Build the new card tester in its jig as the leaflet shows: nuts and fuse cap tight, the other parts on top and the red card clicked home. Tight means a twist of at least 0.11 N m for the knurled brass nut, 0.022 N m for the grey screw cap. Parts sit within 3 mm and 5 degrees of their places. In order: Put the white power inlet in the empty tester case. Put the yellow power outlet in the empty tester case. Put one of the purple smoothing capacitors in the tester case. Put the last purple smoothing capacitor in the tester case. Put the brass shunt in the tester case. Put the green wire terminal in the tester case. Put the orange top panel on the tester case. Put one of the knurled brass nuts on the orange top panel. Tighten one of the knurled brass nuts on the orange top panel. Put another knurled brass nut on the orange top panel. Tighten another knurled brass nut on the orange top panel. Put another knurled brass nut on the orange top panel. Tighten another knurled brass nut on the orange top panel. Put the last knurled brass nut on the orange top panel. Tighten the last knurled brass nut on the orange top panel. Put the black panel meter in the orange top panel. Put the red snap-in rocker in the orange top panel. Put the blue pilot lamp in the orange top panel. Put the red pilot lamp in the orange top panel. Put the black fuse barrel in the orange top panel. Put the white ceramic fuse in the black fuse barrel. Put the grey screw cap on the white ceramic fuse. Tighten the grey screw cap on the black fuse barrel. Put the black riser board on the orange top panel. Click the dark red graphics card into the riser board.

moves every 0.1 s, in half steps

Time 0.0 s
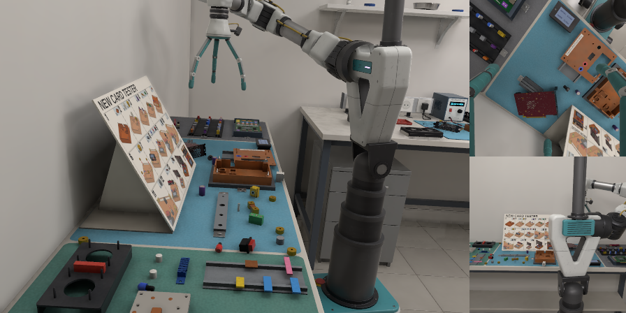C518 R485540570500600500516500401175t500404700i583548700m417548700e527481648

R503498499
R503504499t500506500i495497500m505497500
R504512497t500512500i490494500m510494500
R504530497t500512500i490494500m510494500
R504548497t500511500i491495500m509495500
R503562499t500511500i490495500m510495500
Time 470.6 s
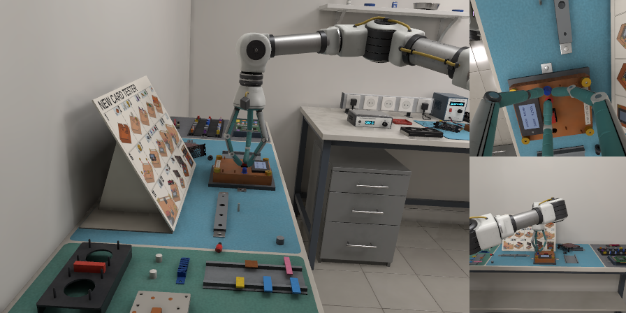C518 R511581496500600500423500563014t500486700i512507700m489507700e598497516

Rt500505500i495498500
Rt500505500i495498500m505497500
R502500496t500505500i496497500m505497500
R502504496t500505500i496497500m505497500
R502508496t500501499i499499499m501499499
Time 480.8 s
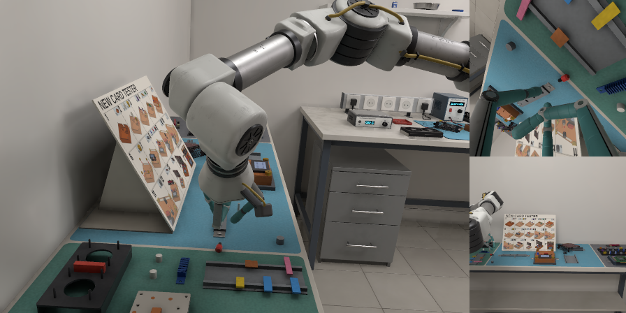C518 R500583410500577564404517479038t500482700i464479640m485509700e553496429

R493524422518480487500
R498530452511488492500
R500524478
hold
hold
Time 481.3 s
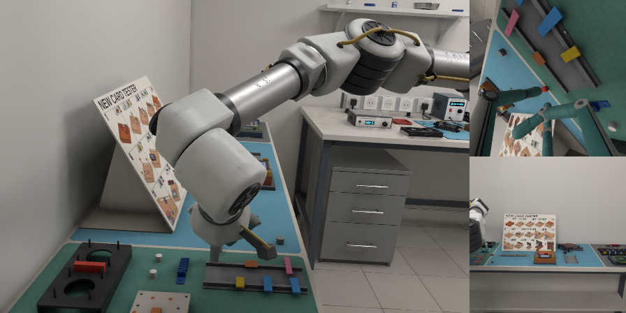C518 R498588400498571570407526472038t500482700i464479640m485509700e554505413

R503498499
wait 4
R502498501
hold
hold
R502508510
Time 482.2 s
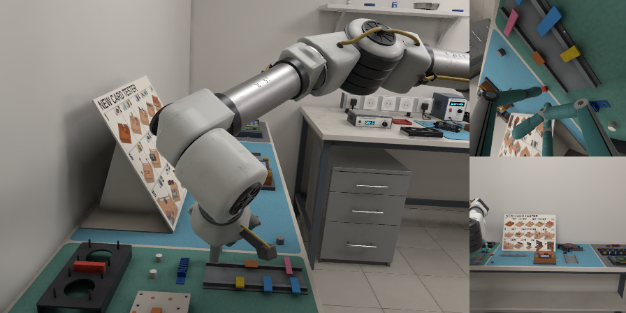C518 R498588400498571570407525472038t500482700i464479640m485509700e554505413

R501516521
R500526530
R499528531
R501528528
R500524525
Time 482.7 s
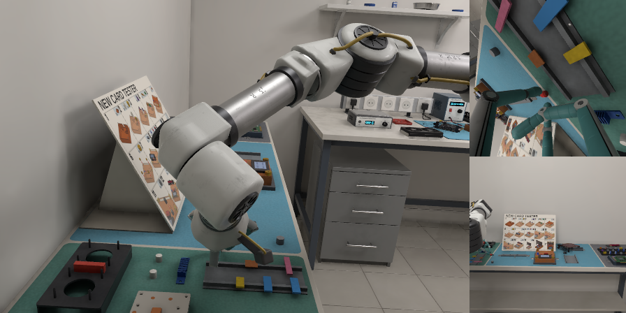C518 R498593405498571570407525472038t500482700i464479640m485509700e553507417

R501518521
R502512514
hold
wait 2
Rt500502501m502499501
hold
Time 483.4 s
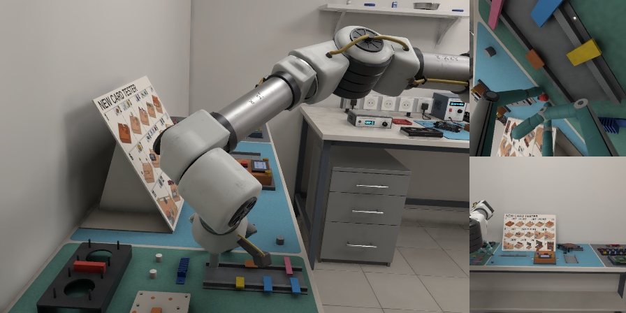C518 R498596408498571570407525472038t500483700i464479640m485509700e553508420

Rt500503500
Rt500505499m503498500
Rt500506499m503498500
Rt500505499m504498500
Rt500506498m504498499
Rm505497498
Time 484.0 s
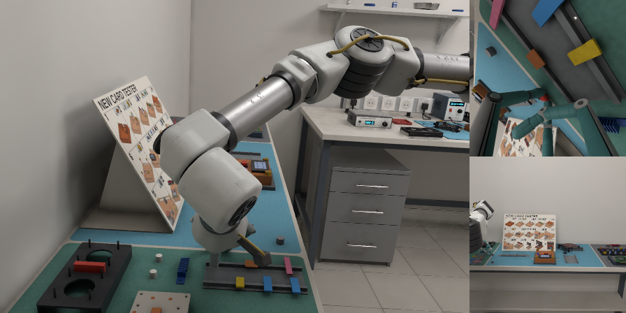C518 R498596408498571570407525472032t500487700i464479640m489507701e553508420

hold
Rm504496498
Rt500503500m503495499
Rm503494499
hold
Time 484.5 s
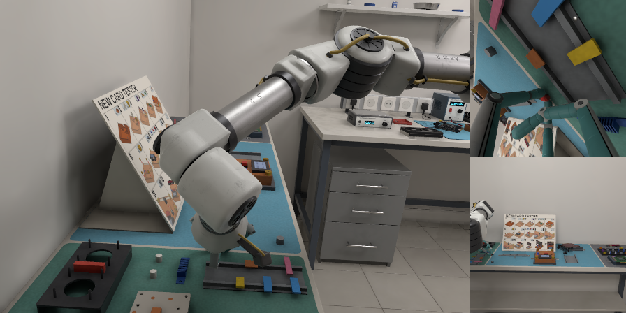C518 R498596408498571570407525472031t500488700i464479640m489507701e553508420

hold
R502496501
R502492501
R502482501
R503476499m505497498
